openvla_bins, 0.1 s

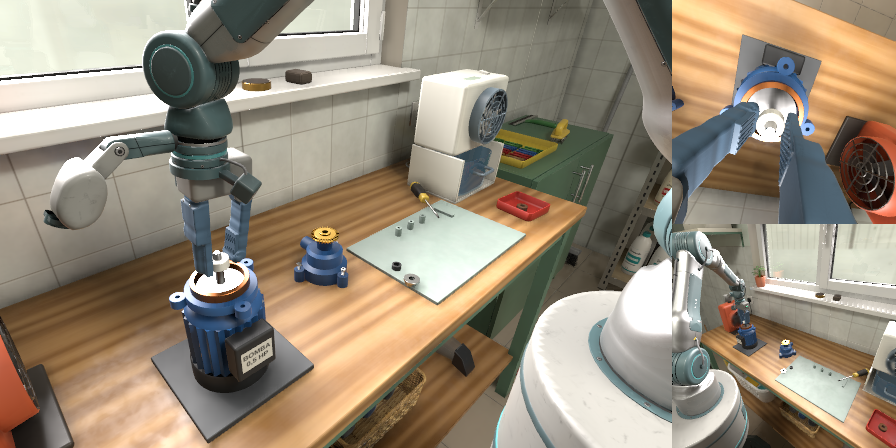R -173 52 545, -8 88 47, -73 27 -63, 29. Base. Camera 539, 3 -86 -50

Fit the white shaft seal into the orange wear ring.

128 130 129 128 128 128 0 128 128 128
